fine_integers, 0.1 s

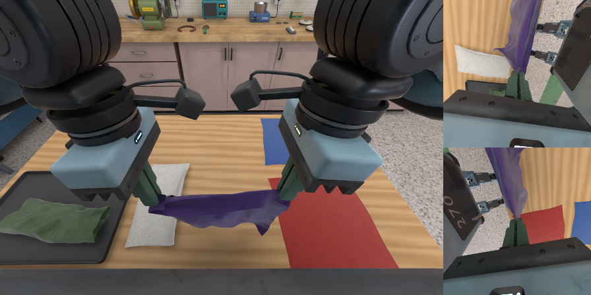R 290 -97 1126, -12 7 -99, 99 -1 -12, 3. L 284 104 1121, -13 -7 -99, -99 1 13, 3. Base. Head 0 49. Camera 169 0 1357, 66 0 -75, 0 -100 0
28951,-9732,112617,-21405,-21065,501,272,28377,10443,112099,21111,-21282,-580,280,0,0,0,-12,8490

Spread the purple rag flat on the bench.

26525,-9407,111607,-21115,-20892,1335,560,25951,10724,110888,20819,-21099,-1407,553,-3,15,1,-5,8487
